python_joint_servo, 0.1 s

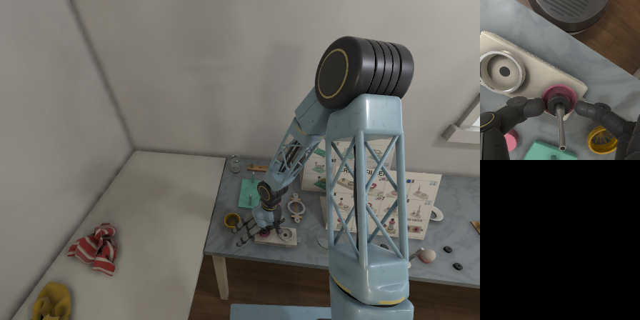R joints 0 38 15 131 -29 14 -72, 509 118 870, -3 4 -100, -37 93 5, 42, tips 0 -34 158, 30 124 157, 0 31 160, -30 124 157. Torso joints 579. Base. Camera 23 206 1736, 73 2 -68, 3 -100 0
arm.servo_j([-0.001, 0.670, 0.259, 2.294, -0.499, 0.243, -1.252])
arm.gripper.move(0.042)
arm.move_thumb(0.000, -0.034, 0.158)
arm.move_index(0.030, 0.124, 0.157)
arm.move_middle(0.000, 0.031, 0.160)
arm.move_ring(-0.030, 0.124, 0.157)
torso.move(0.579)
base.move(0.000, 0.000, 0.000)

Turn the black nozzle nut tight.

arm.servo_j([0.092, 0.692, 0.369, 2.284, -0.691, 0.304, -1.546])
arm.move_thumb(0.000, -0.033, 0.158)
